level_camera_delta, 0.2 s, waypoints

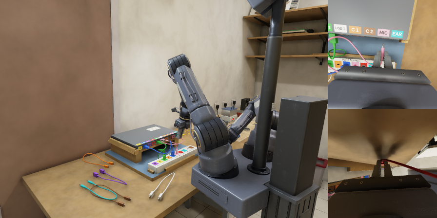R 241 524 1062, -70 59 -41, 51 0 -86, 9. L 106 430 1218, -19 97 18, 68 0 73, 9. Base. Camera 543, 0 21 98, 100 -2 0

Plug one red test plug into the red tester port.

R500501500500500499491 L498500500500500500491 B500500500
